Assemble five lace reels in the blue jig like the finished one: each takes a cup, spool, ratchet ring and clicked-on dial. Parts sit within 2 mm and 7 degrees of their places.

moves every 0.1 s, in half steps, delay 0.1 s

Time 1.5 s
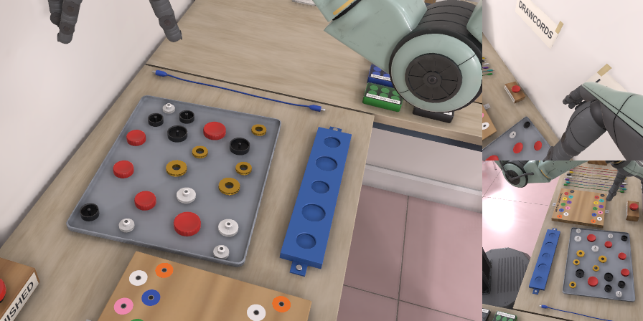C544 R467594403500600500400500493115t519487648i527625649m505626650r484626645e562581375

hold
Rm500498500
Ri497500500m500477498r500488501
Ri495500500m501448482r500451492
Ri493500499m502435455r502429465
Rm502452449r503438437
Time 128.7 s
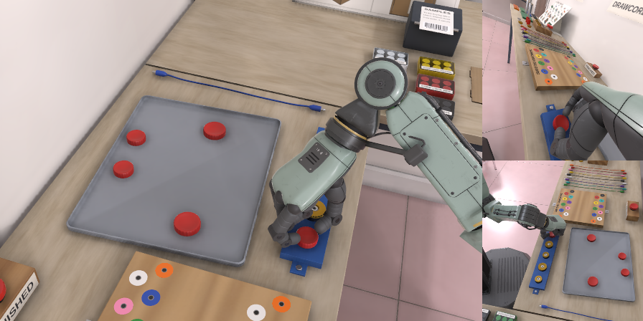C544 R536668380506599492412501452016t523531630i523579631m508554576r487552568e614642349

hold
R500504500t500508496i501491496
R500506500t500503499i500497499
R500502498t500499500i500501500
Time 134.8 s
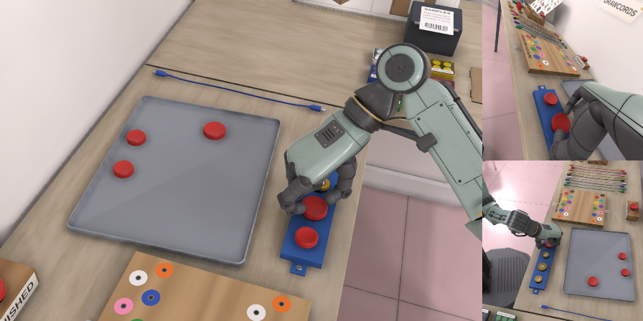C544 R540668395500600500409500459022t522527630i523583631m508554576r486552569e614642349

R500510500
R500510498
hold
hold
R502516500t502521492i504480491r500500499
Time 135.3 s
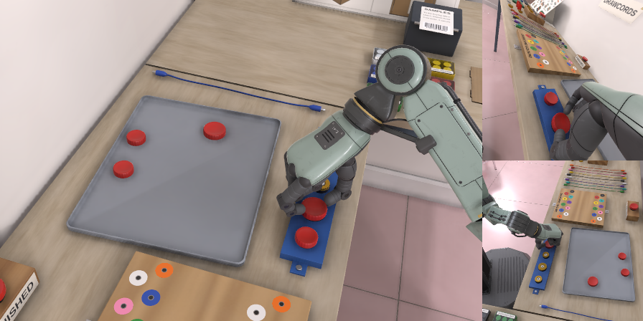C544 R540668395499600500409500459022t522527629i523583631m508554576r486552569e615642349

R502522500t502522492i504479491
R500526498
R500530498
hold
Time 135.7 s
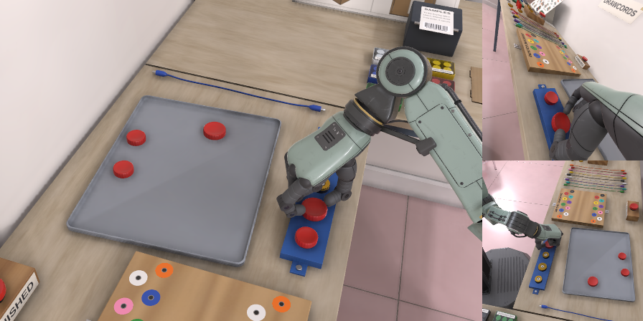C544 R540668395499600501409499459022t522527628i523584630m508554576r486552568e615642349

R500530498
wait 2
R500516498t501511498i501488497
R500504498t500500501i500499500
R500500498t500499500i500501500
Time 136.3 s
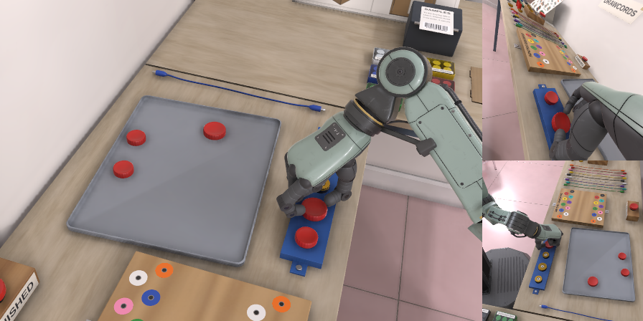C544 R540668395499600500409500459022t522527629i523584630m508554576r486552568e615642349

R500496498
R500490498500502500500t500498499i500502500
R498486500500504500500i500502500
R488486503500512500500t500497500i500504500m500499502r500499502
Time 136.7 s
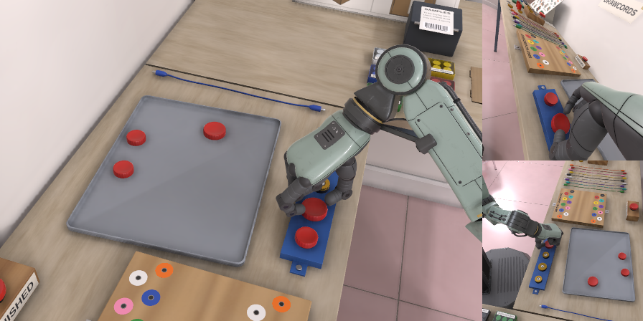C544 R540667395500600500408500460025t522526628i523585630m508554576r486552568e614642349

R475486508500524500500i499504500m500499506r500498506
R457488512500532500500m500498509r501497508
R441492515500534500500m500499509r501498508
R429496518500536502500m500500507r501499506
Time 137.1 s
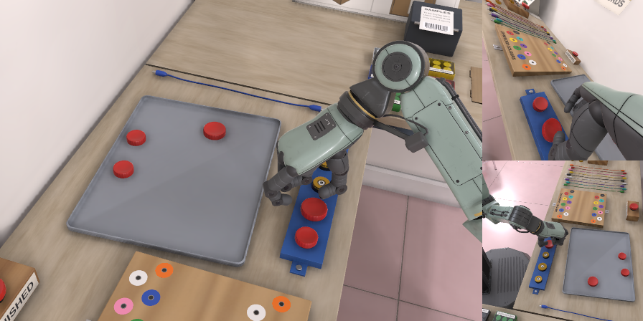C544 R533664397500600500402500479028t522523628i522589630m508552583r486549574e612642351

R423500521500536502500i500500501r500500504
R423500521502536502500m500500502
R423500521502536502500m500500501
R423500521500536502500m500500501
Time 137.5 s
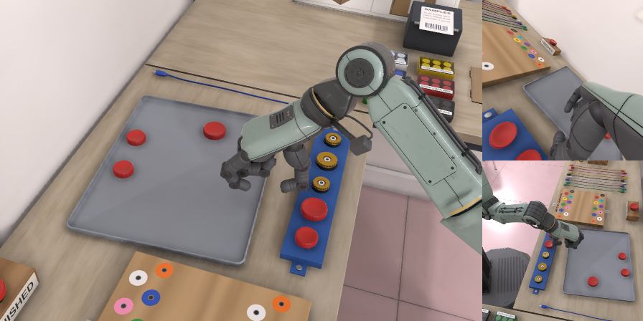C544 R516664401501600500400501506028t522523628i522589631m508552589r487549579e605641355

R423500521500536502500
R423500521502536502500
R423500519502536500500
R423500519502536500500
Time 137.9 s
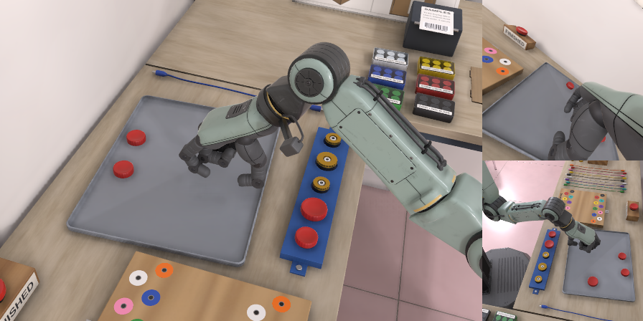C544 R499664406501600500406501533028t522523628i522589631m508553589r487549579e594639360

R421500521502536502500
R421500521502538502500
R423500521502538502500
R423500521500536502500
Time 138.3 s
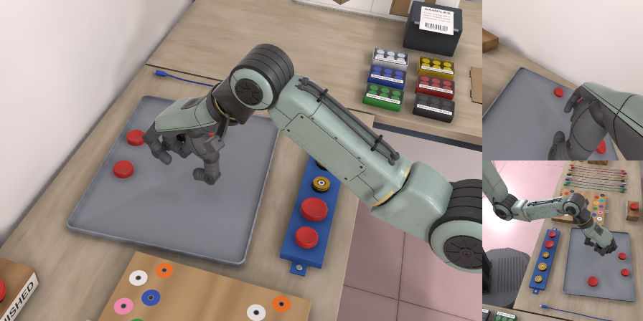C544 R481664411501600500419501559028t522523628i522589631m508553589r487549579e580634363

R423500521500536502500
R429506520502536500500
R439514517502536500500
R455520512502532502500
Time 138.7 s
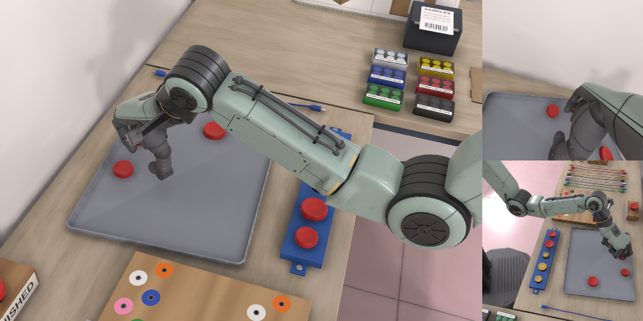C544 R465665415501600499438501579028t522523628i522589631m508553589r487549579e564625365

R470522507502524502500
R486520503500514500500
R496512502500506500500
R500506502
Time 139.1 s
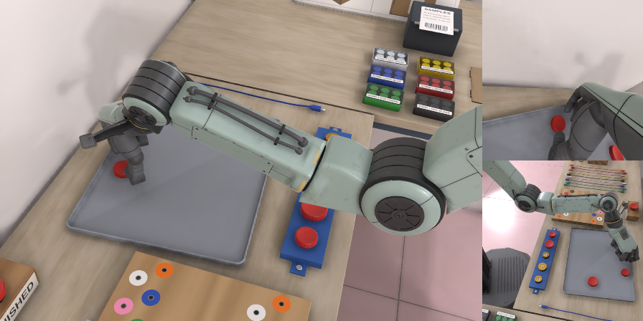C544 R459669417500600500451501587028t522523628i522589631m508553589r487549579e559622365

hold
hold
R502506500t500501501i500498500
R502512500t500504501i500495500
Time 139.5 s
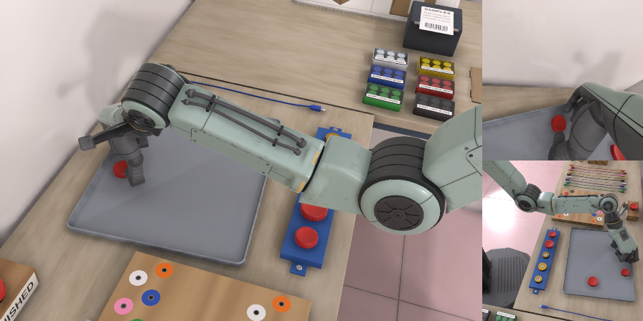C544 R460670417500600500451500587028t522523628i522589631m508553589r487549579e559622365

R500512500t500504500i500495500
Rt500505500i500495500
R500502498t500504500i501495500
Rt500503500i501495500
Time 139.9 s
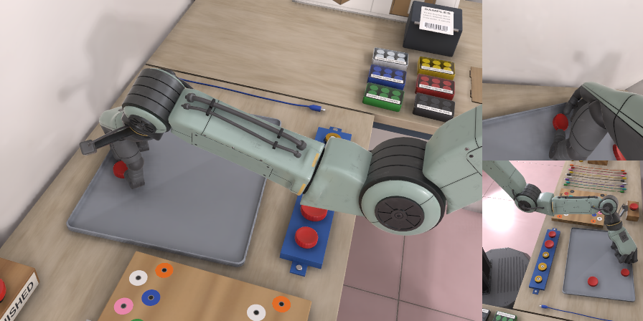C544 R459671417500600500451500587020t522528629i523583631m508553589r487549579e559622365

Rt500502500i501495500
Rt500503500i500495500
Rt500501499i500498499
Rt500502498i500497498m500500498r500500499
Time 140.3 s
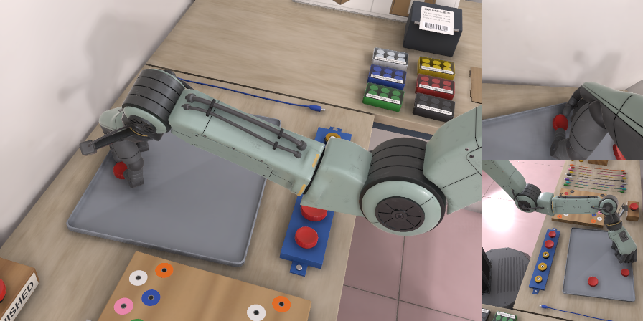C544 R459671416500600500451500587017t522530629i523579631m508553589r487549579e559622365

R500498500t501504498i501495498m500500497r500500498
R500494500m500500497r500500497
R502482500t500504499m500500497
R504472500500498500500i501494498r500500498
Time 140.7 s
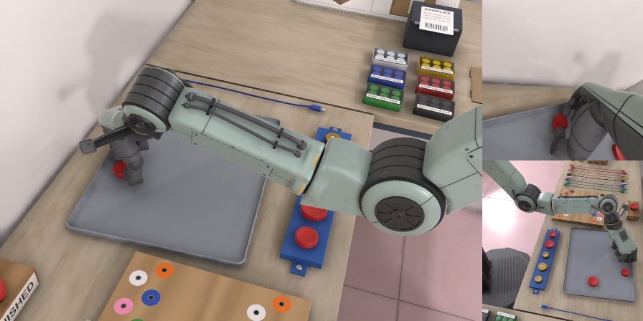C544 R460670416500600500451500587016t523531629i523579631m508553586r487549577e559622365

R516468499500490500500t499504498i501493497m500500498r500501498
R534470499500482500500
R560478497500478500500t500506497i501492497m500500498r500501498
R580486495500476500500
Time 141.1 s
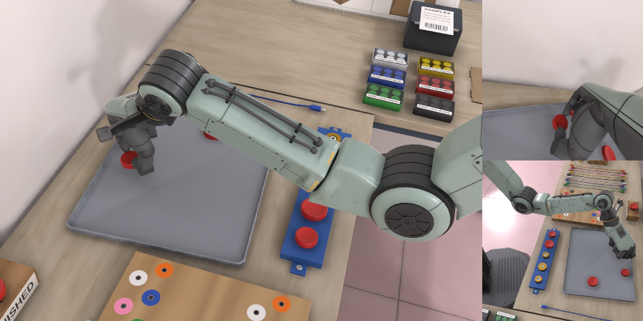C544 R467663416500600500441500581015t522531629i523579631m508553584r487550575e567627365

R594494494500474500500t500507497i501491496m500500498r500500498
R602498493500474498500
R604502493500474498500t500508497i502489496m500500498
R604502493498474498500
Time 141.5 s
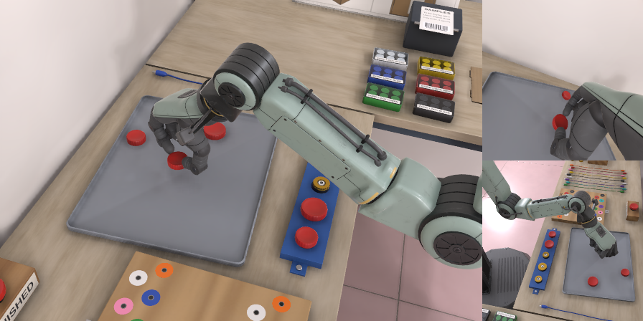C544 R489662414499600501426499568015t522531629i523579631m508553582r487550573e587636361

R606502493498474498500t500509496i502488495m500500498r500500499
R604502493498474498500
R604502493500474498500t500511495i502487494r500501498
R604502493500474498500
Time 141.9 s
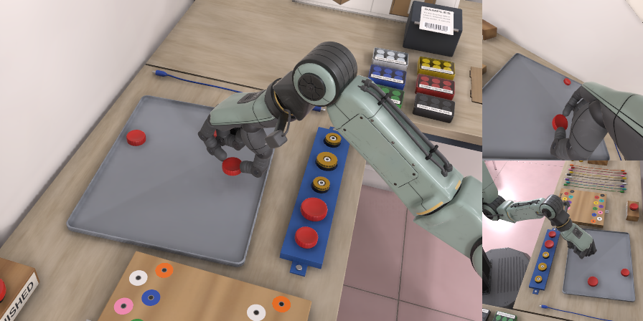C544 R512662413499600501414499551015t522531629i523579631m508553580r487550572e604641355

R604502493498474498500t501512495m500501499r500501498
R604502493498474498500i503486493m500501498
R596504494500474498500
R584508495500474498500t501514494i503485492r500500499
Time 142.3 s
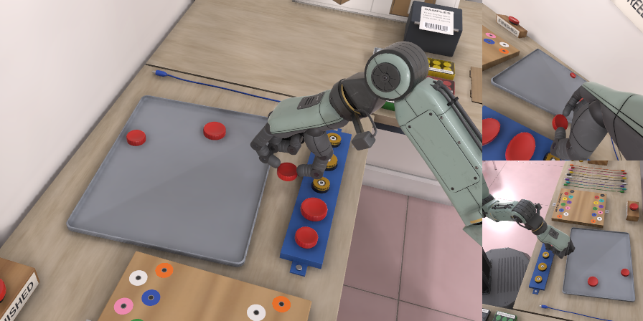C544 R535662411499600501406499533016t522531629i524579631m508554578r487551570e616642346

R560510497498478498500
R538512499498482498500t501515494i503484492m500500499
R520510500500488498500
R508508499t501516493i503483492m500500498r500501499
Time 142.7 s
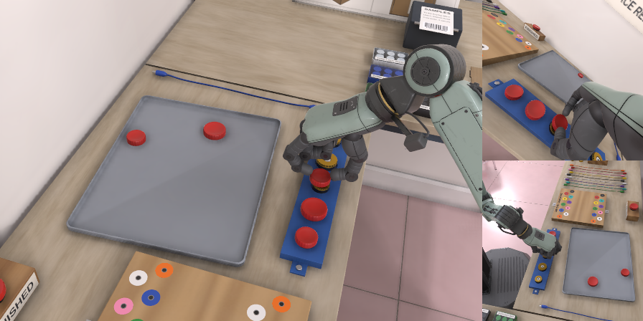C544 R545664410499600501402499519016t522531630i524579631m508554578r487551569e619642343

hold
hold
hold
R498502502498500498500
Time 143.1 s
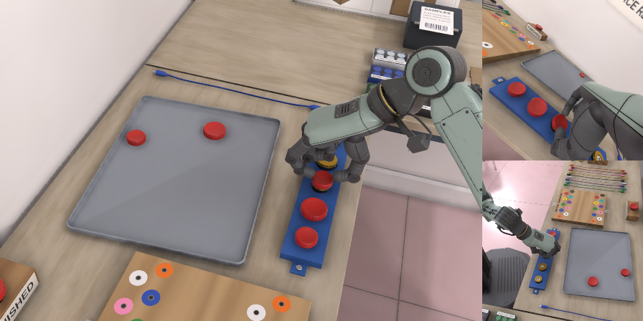C544 R545665410500600501402500519016t522531630i524579631m508554576r487552568e619642343

R498506504
R498510502500500500500
R500510500
R500512500
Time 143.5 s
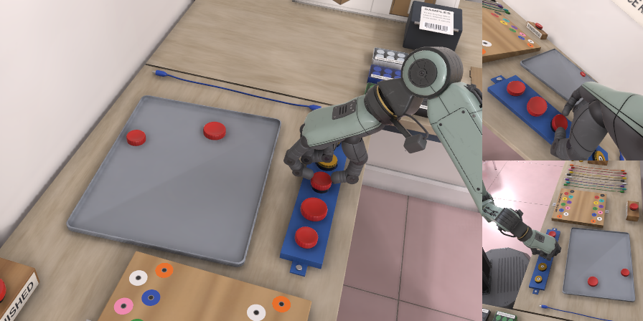C544 R545667411500600500402500519016t522531630i524579631m508554576r487552568e619642343

R500512500
R500508500
R500510500
hold
hold
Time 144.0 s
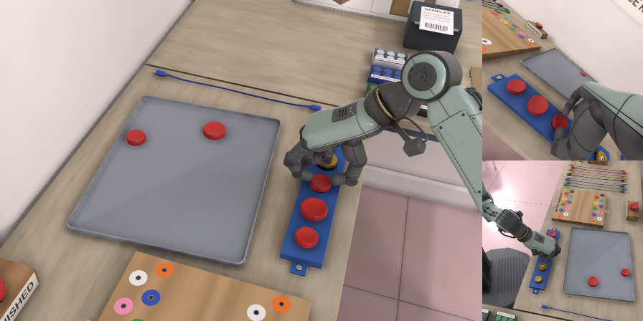C544 R545668411500600500402500519016t522531629i524579631m508554576r487552568e619642343

R500516500t502519492i503480490r500500499
R502522500t502520491i503479489
R502526500
R500530500
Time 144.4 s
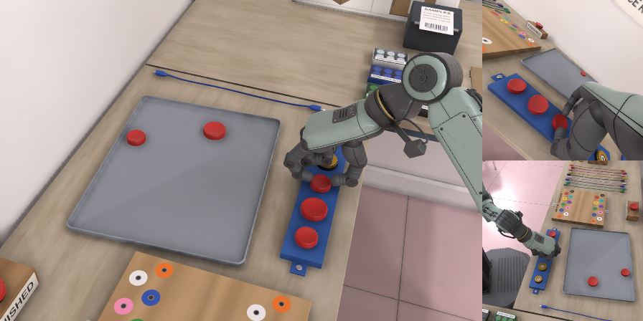C544 R545668411499600501402499519016t522531629i524579630m508554576r487552567e619642343

R500530500
R500530500
hold
hold
R500516500t501510497i502489496
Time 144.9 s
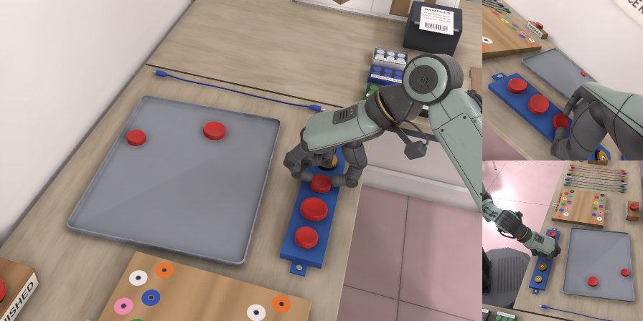C544 R545668411499600501402499519016t522531628i523580630m508554576r487552567e619642343

R500504500t500500501i500499500
R500500500t500499500i500501500
R500496500
R500490500t500498499i500502500
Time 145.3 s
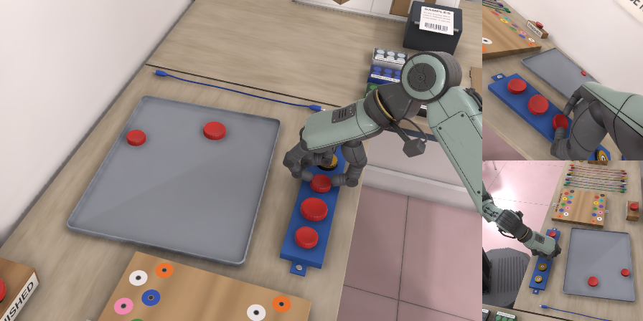C544 R545668411500600500402500519017t522531629i523580630m508554576r487552567e619642343

R496486502t500497500i499504500m500499503r500499503
R487486509t500493500i499507500m500500507r500497507
R474486520t500493501i499508500m500500507r500497508
R455488534t500495500m500500507r500498508
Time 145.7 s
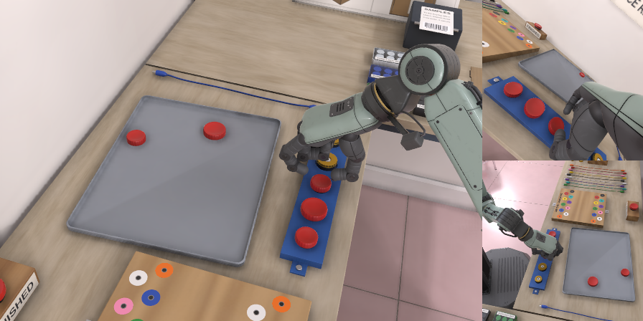C544 R542665413500600500402500519026t522524628i522587630m508553582r487549573e616642347

R440494545m500500506r500500506
R428496552m500499506r500500504
R423498557
R423500557
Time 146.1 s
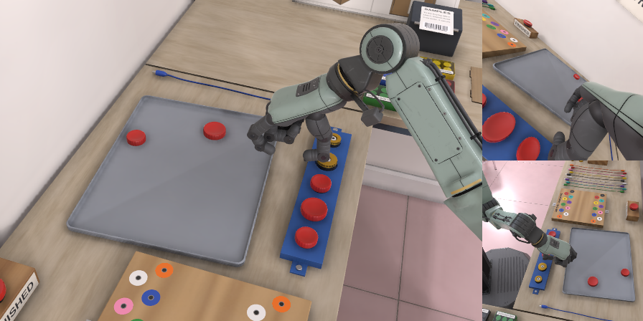C544 R526664424501600500402501519029t522522628i522590630m508552589r487548579e605640361

R423500557
R421498559
R423500559
R428506552
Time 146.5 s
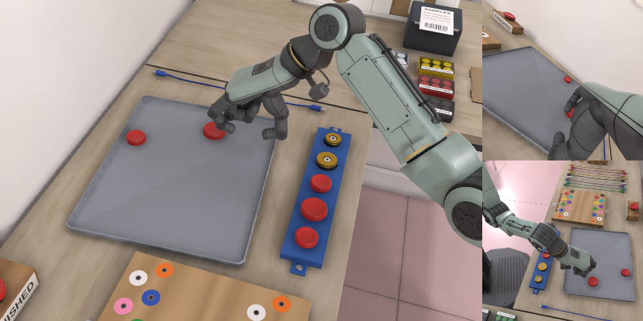C544 R509664437501600499402501519029t522522628i522590630m508552589r487548579e592635375

R438514545
R455520534
R472522522
R487520509
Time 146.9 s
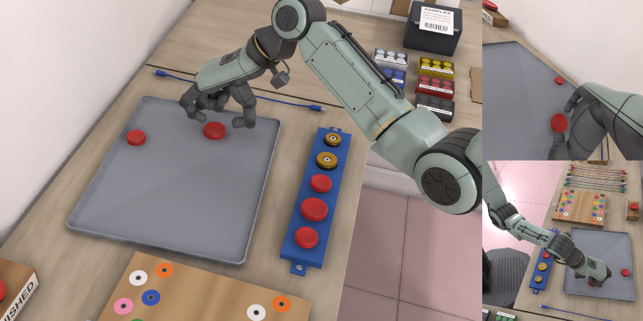C544 R498668445501600499402501519029t522522628i522590630m508552590r487548579e584630383

R496514502
hold
hold
hold
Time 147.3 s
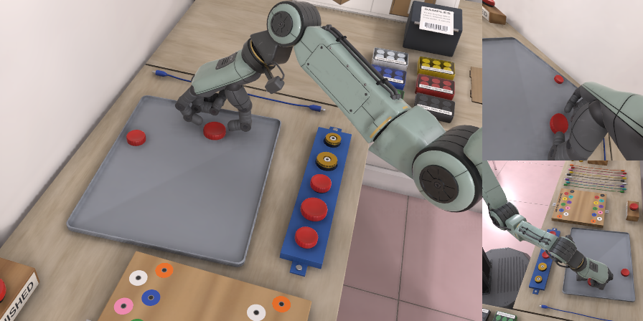C544 R498669446500600500402500519029t522522628i522590630m508552590r487548579e584630382

R500506500t500504500i500497500
R500512500t500505500i500495500
R500512500
R500506500t500504500i500495500
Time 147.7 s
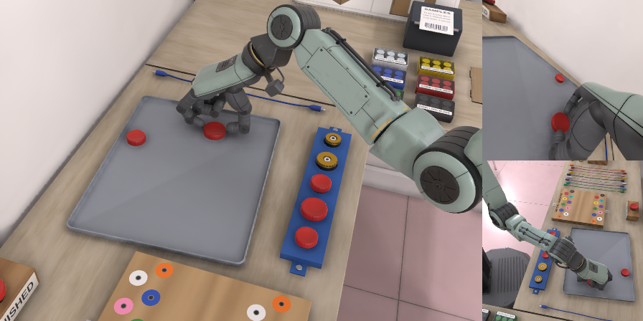C544 R498671446500600500402500519023t522527628i522585630m508552590r487548579e585630382

Rt500503500i500501500
Rt500501500i500498500
Rt500501499i500497499m500500498r500500498
Rt500501499i501495499m500500497
R500498500t501503499m500500497r500500497
R500494500m500500498
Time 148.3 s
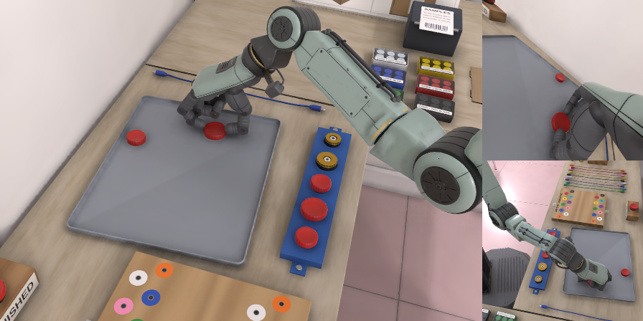C544 R498671446500600500402500519021t522528628i523584630m508552587r487548578e585630382

R500482500t500503499i500496499m500500498
R504472498t500504499i501495499r500501499
R514468495i501494499m500500498r500501498
R527470490t500505499i501493498
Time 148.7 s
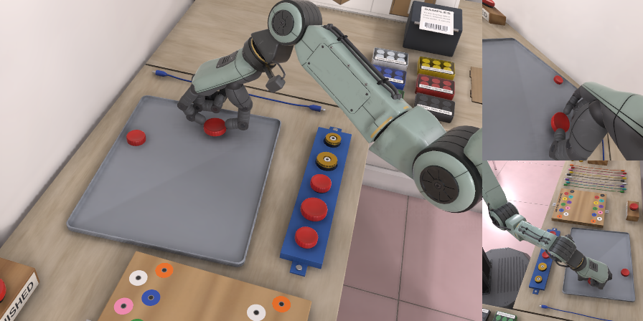C544 R498667445500600500402500519021t523528629i523584630m508552585r487549576e585630382

R548476480t500506498m500500498r500500498
R566486472t500507498i501492497
R578494469
R585500467t500509498i501491497m500500498r500500499
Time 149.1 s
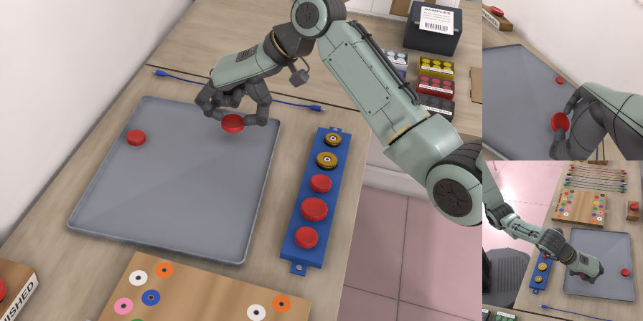C544 R510662441500600501402499519021t523528629i523584631m508552583r487549574e594635376

R587502466
R585502467t501510497i502489496r500501498
R587502466
R585502467t501512496i502488496m500501499
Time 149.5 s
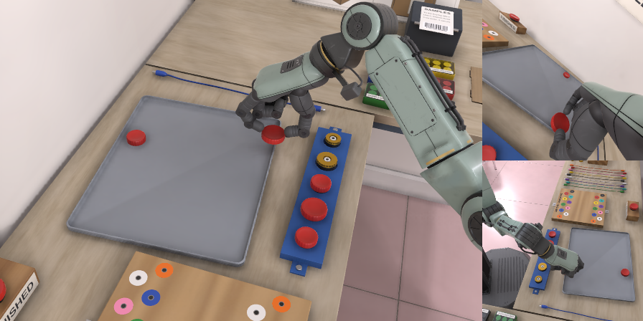C544 R529662433499600501402499519021t522528629i523583631m508552581r487550572e605640365

R580504469
R570508472
R550510480t500514495i502487494m500500498r500500499
R533512487
